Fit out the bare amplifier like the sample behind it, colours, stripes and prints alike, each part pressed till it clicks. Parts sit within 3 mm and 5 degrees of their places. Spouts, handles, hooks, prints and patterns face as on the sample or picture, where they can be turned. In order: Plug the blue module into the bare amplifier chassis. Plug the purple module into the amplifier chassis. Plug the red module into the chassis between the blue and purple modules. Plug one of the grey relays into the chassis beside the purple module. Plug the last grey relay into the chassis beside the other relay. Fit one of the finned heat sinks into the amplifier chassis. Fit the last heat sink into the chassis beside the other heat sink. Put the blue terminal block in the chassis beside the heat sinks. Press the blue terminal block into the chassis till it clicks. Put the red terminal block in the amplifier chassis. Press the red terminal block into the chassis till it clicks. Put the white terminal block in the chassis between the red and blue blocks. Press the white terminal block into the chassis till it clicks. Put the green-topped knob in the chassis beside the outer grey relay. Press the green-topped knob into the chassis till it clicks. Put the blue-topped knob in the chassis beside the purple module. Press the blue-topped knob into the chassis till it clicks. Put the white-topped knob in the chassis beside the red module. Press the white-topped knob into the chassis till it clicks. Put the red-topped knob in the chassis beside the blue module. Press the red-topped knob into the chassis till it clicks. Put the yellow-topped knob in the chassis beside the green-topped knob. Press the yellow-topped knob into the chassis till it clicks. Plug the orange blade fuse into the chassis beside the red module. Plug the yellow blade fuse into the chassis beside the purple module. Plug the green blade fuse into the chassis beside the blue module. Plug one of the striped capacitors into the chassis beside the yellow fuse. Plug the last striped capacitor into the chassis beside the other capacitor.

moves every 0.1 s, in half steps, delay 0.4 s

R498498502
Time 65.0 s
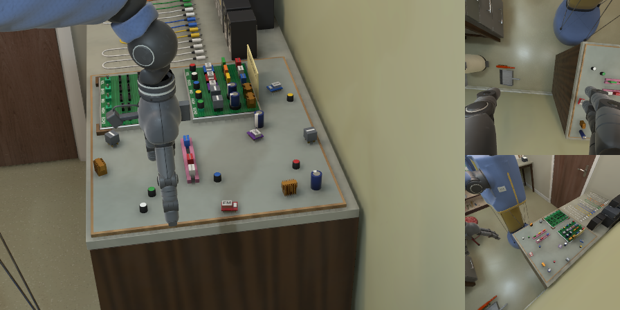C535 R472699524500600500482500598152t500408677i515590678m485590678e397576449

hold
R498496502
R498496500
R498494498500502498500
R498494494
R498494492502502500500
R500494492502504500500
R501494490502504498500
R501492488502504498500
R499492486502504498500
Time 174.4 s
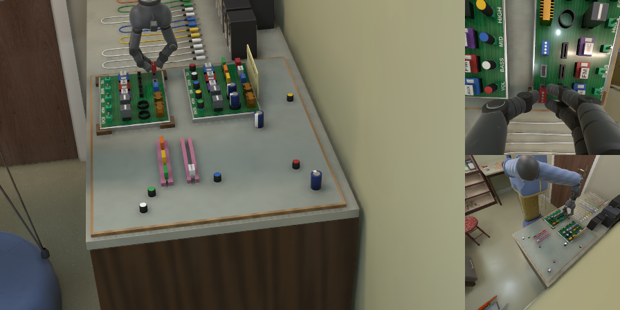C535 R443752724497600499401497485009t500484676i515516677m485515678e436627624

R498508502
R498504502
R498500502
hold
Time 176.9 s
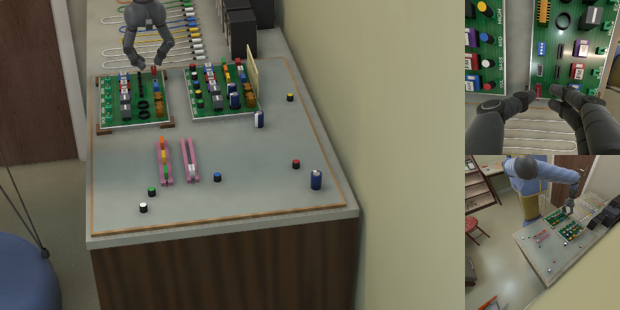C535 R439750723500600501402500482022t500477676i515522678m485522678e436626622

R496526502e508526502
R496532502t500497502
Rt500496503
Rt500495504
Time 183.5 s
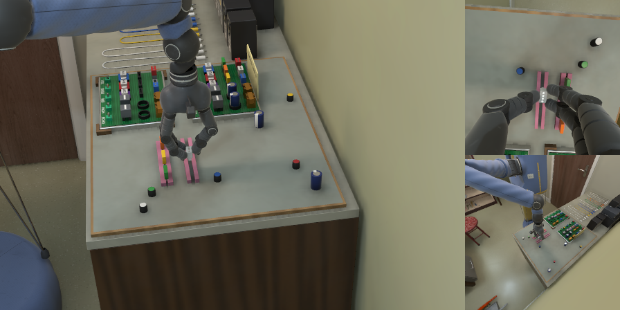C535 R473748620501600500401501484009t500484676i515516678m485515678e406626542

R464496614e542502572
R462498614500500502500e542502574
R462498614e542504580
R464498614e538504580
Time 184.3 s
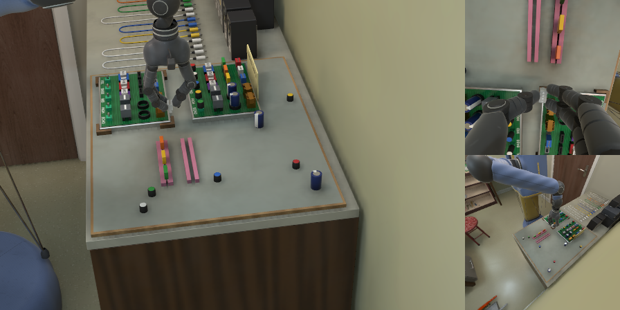C535 R458746668499600499401498484009t500484676i515516678m485515678e423622572

R466498606e522506587
R469498595502500502500
R476506571
R486522541
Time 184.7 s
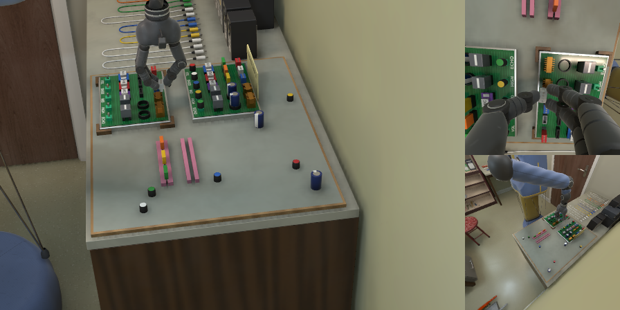C535 R451746694498600499401497484009t500484676i515516678m485515678e430622593

R493526518
R496520506
R498510502
hold
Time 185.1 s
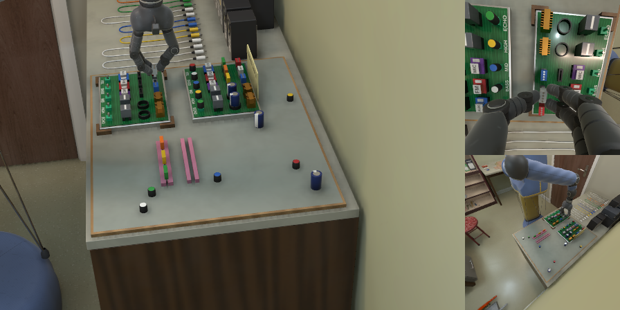C535 R445748712497600499401496484009t500484676i515516678m485515678e434624610

hold
R498500502500492498500
R498502502500486498500
R498506502500490498500
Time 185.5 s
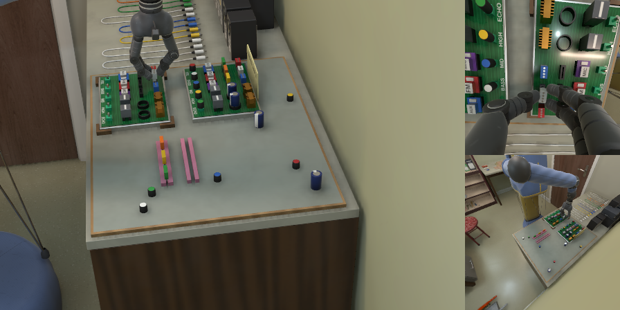C535 R445752713496600500401496484009t500484676i515516678m485515678e436627613

R498508502
R498508502
R498508502
hold
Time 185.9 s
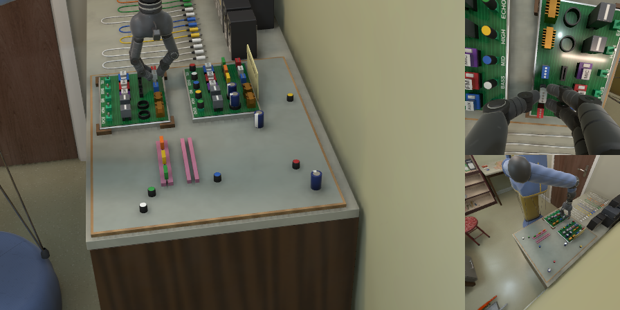C535 R445753713497600500402497478009t500484676i515516678m485515678e436627613

hold
hold
R498498502t500504499i500497499m500497499
R498500502t500501500i500499500m500499500
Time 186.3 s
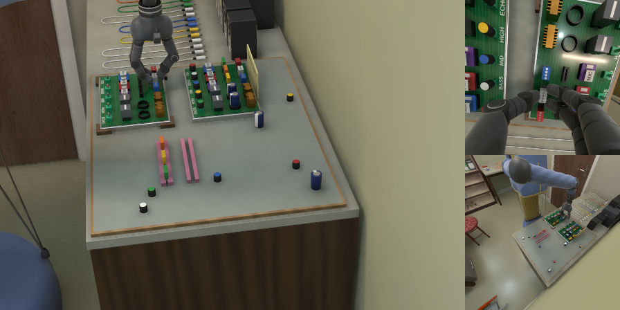C535 R444755713498600500403498477009t500484676i515516678m485515678e436628613

Rt500498500i500502500m500502500
R498500502t500497500i500503500m500503500
Rt500496500i500504500m500504500
Rt500495500i500505500m500505500
Rt500496500i500503500
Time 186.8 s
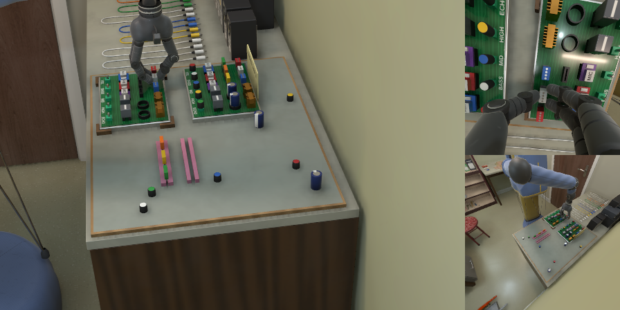C535 R444755713498600500403498478010t500484677i515517678m485516678e436629613

Rt500497500
hold
R498496502
R498488502
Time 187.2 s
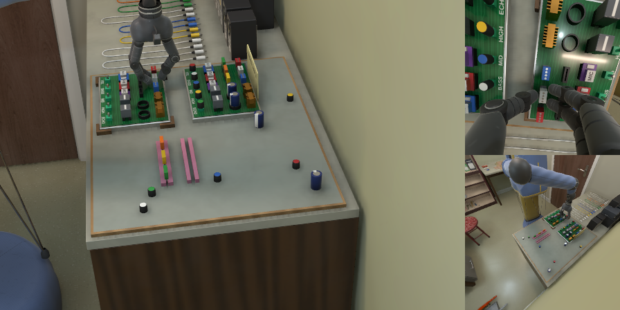C535 R444756713498600500403498478018t500480677i515521678m485520678e436629613

R498478500e496486500
R490472499e492476498
R482474497500500498500e494484494
R474484495
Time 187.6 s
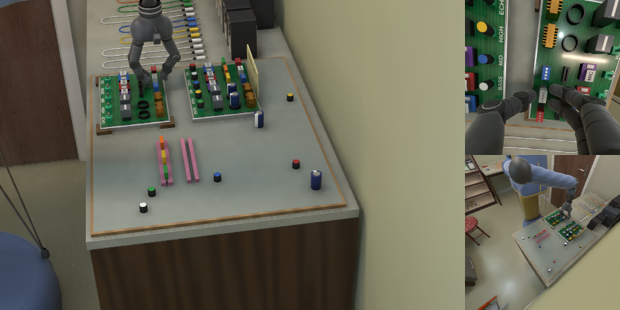C535 R444755713498600500403498478023t500477677i515522678m485522678e436629613

R470496494500500496500
R478508497
R492514502
R498516502
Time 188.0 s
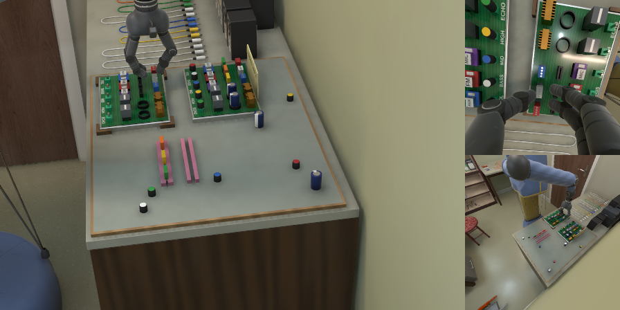C535 R442750712499600500403499478023t500477677i515522678m485522678e435624612

R496520502
R496526502t500498501
R494532502
R494530502t500497502
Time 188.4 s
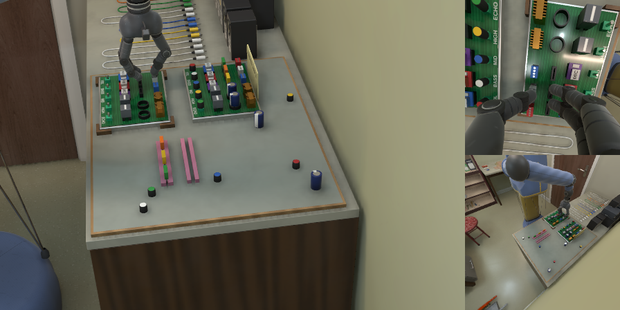C535 R439751712501600500403501478022t500478676i515522678m485522678e435625611

Rt500496503
Rt500495504
Rt500494505
R492526502t500496504i500499500m500499500
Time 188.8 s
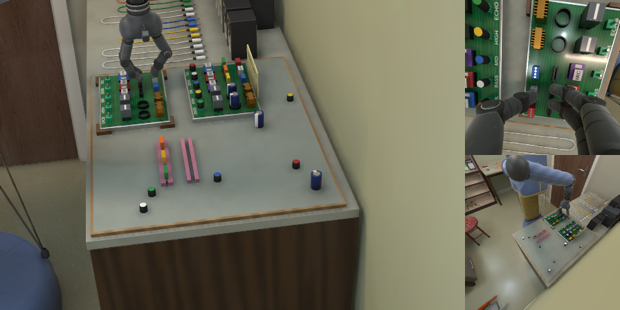C535 R440752712503600501402503478020t500479674i515522678m485522678e435626611

R492510502t500496502i500498499m500498499
R492494502t500500501i500495499m500495499
R494484500t500504499i500494498m500493498
R496478496i500495499
R499472478500498502500t500498501i500503501m500503501e491484474
R504472454500496502500e487480451
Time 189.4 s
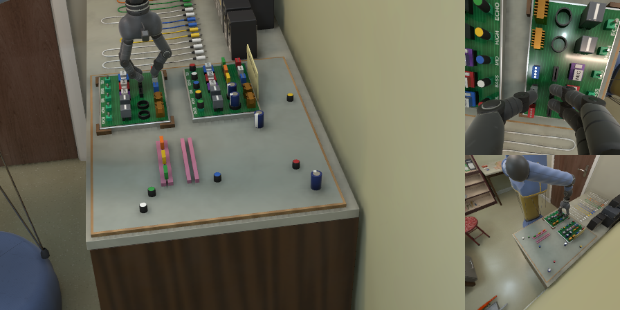C535 R439752712503600501403503478020t500479675i515521678m485521678e435626611

R508482422500496502500e482488423
R511494396500496500500e477496401
R514498385500494500500e472500390
R514498383498494500500e468504390
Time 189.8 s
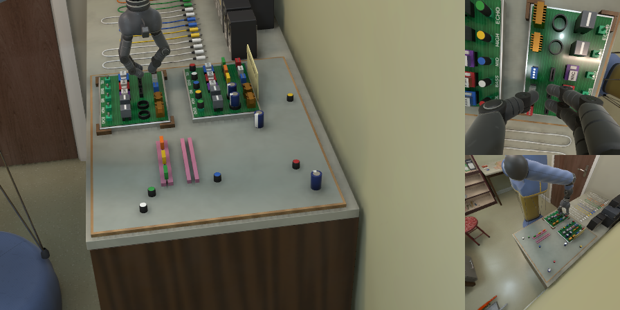C535 R439748709501600500403501477013t500481675i515517677m485516677e434623608

R514498381498494500500e462504392
R514498383498494500500e455502394
R514498383498494500500e451504395
R514498383498494500500e449510399
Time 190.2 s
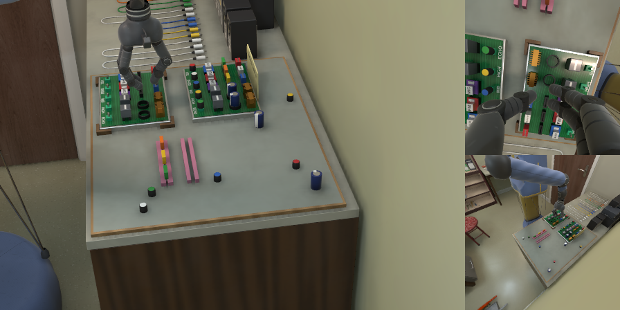C535 R442746688500600501404500473020t500478676i515521678m485520678e428620588

R514498381498494500500e445508403
R514498381498494500500e441508407
R512498380498494500500e439512411
R512498382498494500500e436514415
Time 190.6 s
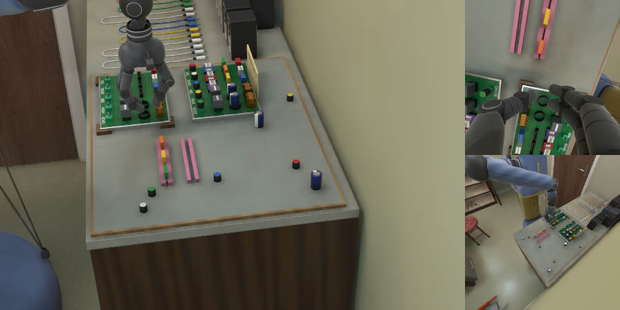C535 R445746661500600501405501469021t500478676i515521678m485521678e418621564

R514498383498494500500e436516421
R514502385498496500500e438518429
R513514395498496500500e447524439
R511524410498496500500e458528452
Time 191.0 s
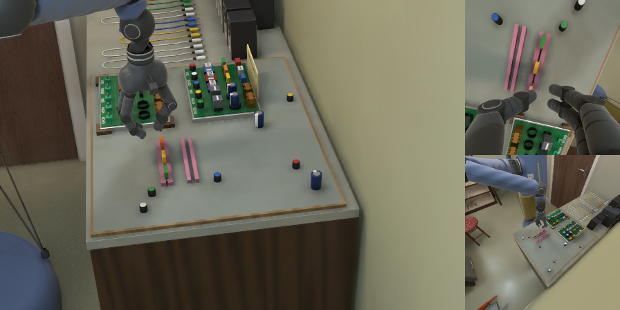C535 R449746634500600500407500464021t500478676i515521678m485521678e405623542

R507522442498496500500e475520471
R501514474
R500504492
hold
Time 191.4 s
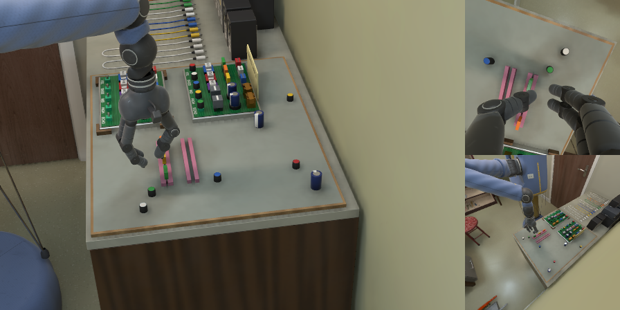C535 R452748608500600501408500460021t500478676i515521678m485521678e391626526

hold
hold
R498510502
R500524504
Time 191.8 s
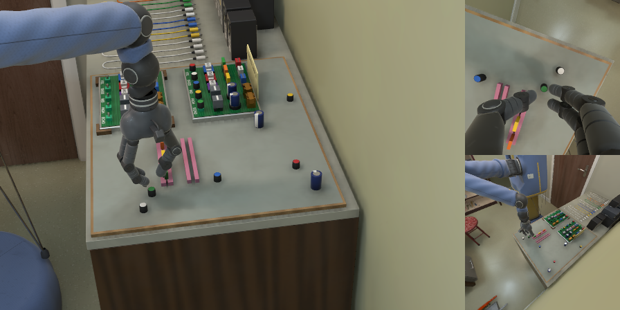C535 R453752599500600500409500459021t500478676i515521678m485521678e388629522

R500532504
R498534502
R498526502
R496518502
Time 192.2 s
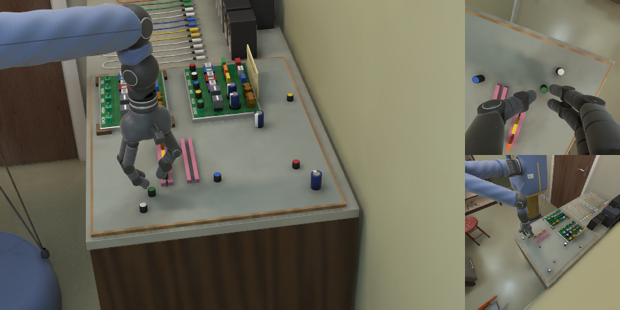C535 R453754599500600500409500459021t500478676i515521678m485521678e388630522

hold
R498500502
hold
hold
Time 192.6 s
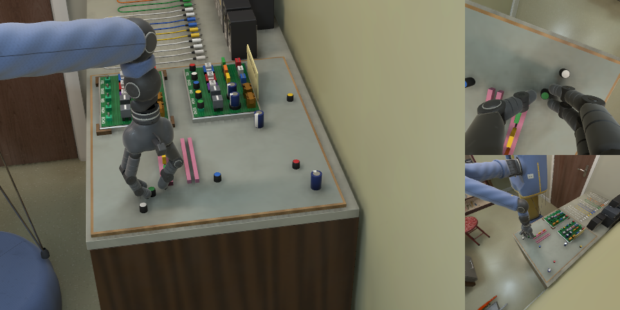C535 R454761599500600500409500459021t500478676i515521678m485521678e390634523

Rt500504500i500497500m500496500
Ri500496500m500495500
Rt500504500i500496500m500495500
Rt500504500i500496500m500495500
Rt500504500i500496500m500495500
Rt500504500i500496500m500495500
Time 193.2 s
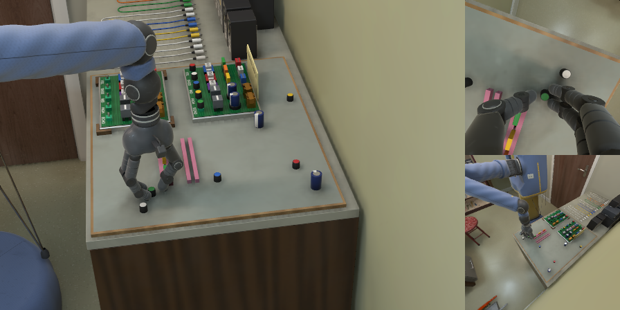C535 R454762599500600500409500459020t500478676i515521678m485520678e390634522

Rt500504500i500496500m500495500
Rt500501500i500499500m500499500
Rt500503499i500498499m500497499
Rt500506497i500496498m500495497
